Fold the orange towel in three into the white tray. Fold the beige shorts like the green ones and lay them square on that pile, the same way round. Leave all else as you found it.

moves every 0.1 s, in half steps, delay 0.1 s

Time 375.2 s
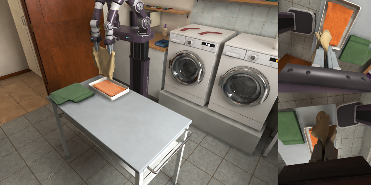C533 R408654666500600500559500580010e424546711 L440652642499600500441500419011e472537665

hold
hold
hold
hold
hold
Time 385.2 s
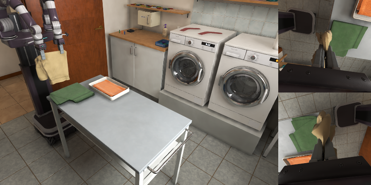C533 R308654608500600500426500567009e265546628 L335652638500600499574500433011e315537672

hold
hold
hold
hold
hold
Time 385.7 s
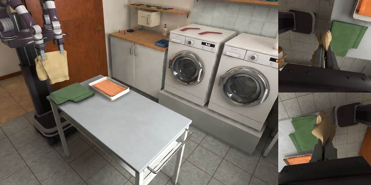C533 R308654608500600500426500567009e265546628 L335652638500600499574500433011e315537672

hold
hold
hold
hold
hold
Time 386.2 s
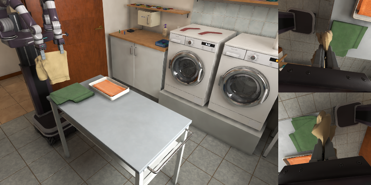C533 R308654608500600500426500567009e265546628 L335652638500600499574500433011e316537672

hold
hold
hold
hold
hold
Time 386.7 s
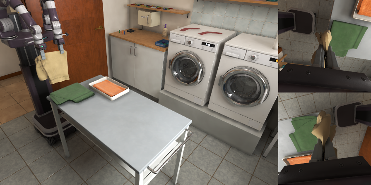C533 R308654608500600500426500567009e265546628 L335652638500600499574500433011e316537672

R502498500 L502498500
R522498492497500495500 L522498492497500495500
R544498479493498491500 L544498481493500491500
R555498473492498488500 L555500475492498488500
R558500471490498488500 L557500473490498488500
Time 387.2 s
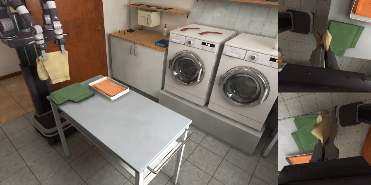C533 R313654606502600498426503567009e267547628 L340652636502600497574496433011e317538672

R555500473490498488500 L555500473490498488500
R553500473490498488500 L553500475492500488500
R552500470490500488500 L551500472492500488500
R550502470490500488500 L550500470490500488500
R550502468490498486500 L550500468490498488500
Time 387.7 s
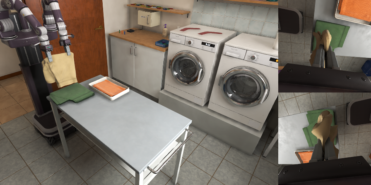C533 R328655598511599489426515566009e273552625 L354653628511599490574485435010e322542670

R551502466490498486500 L551502466490498488500
R549502464490498488500 L549502466490500488500
R547502462490500488500 L547502464490500488500
R545502461490500488500 L545504463492500488500
R545504461492500488500 L543506463492500488500
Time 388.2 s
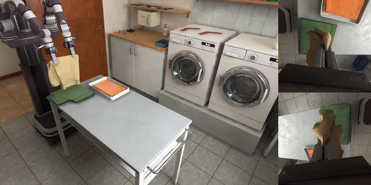C533 R341656588520596482427527563009e279558622 L368654619521596481573472437009e327547667

R545506463492500488500 L543506463492500488500
R545508461492500488500 L545508463492500488500
R545510461490500488500 L545510463492500490500
R545510461490500488500 L545512463490500490500
R543510463490500488500 L545512463490500488500
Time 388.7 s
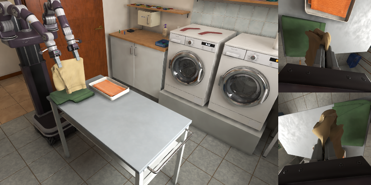C533 R353659578528593475430538561009e284567618 L379656608528593475570462439009e331556663

R543510463492500488500 L545512463492500488500
R543510463492500488500 L543514463492500488500
R543512463492500488500 L543514463492500488500
R543514463490500488500 L543516465492500490500
R540514466492500490500 L540514468492500490500
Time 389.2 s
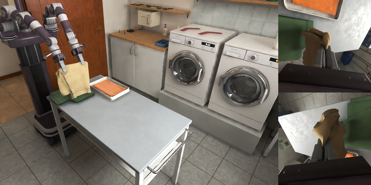C533 R365663568536588469434547558009e290578614 L391661598536588469566452442007e335567659

R524506478493500493500 L524508480
R508498491
R498494500 L498496502
L495496503498500498500
hold
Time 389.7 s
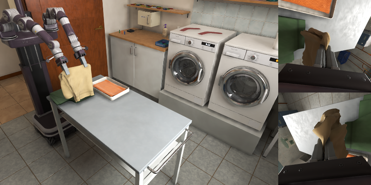C533 R371665562540585465436553556009e292585612 L397663593540585466564448444007e337574658

hold
hold
hold
hold
hold
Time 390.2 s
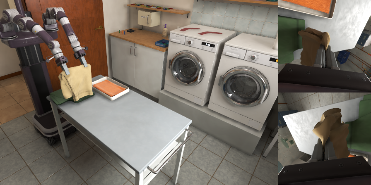C533 R371665562540585465436553556009e292585612 L397663593540585465564447444007e337574658

hold
Re498510500 Le502506500
R498496502e496512499 L498496502e500508500
Re498510500 Le500510502
Re498508500 Le500512502
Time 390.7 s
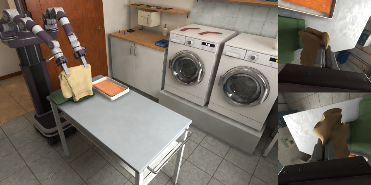C533 R370665563540585465436553556009e292586612 L397663593540585465564447444007e337574658

R498494502e498512500 Le497514504
Re496514499 Le497516504
Re496514499 Le497516506
Re496514499 L500494502e497516504
Re498514500 Le497518506
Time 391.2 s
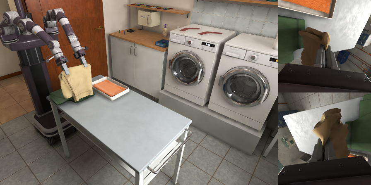C533 R371665563540585465436553556009e291588613 L397663593540585465564447444007e336576659

Re496516499 Le497518506
R498494502e496518499 Le497520504
Re496518499 Le497520504
Re498518500 Le497520504
Re498518500 Le497520504
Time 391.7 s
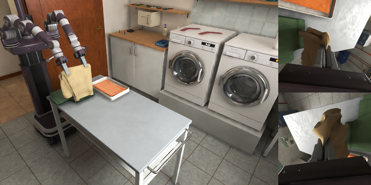C533 R371665563540585465436553556009e290591613 L397663593540585465564447444007e335580661

Re496518499 Le497520504
Re498518500 Le497520504
Re498518500 L498498502e497520504
Re498518500 Le497522504
R498498502e498520500 Le497522504
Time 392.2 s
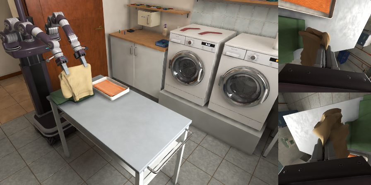C533 R370665563540585465436553556009e288595614 L397663593540585465564447444007e334584662

Re498520500 Le497522504
Re498520500 Le497524504
Re498522500 Le497524504
Re498522500 Le497524504
Re498522500 Le497526504
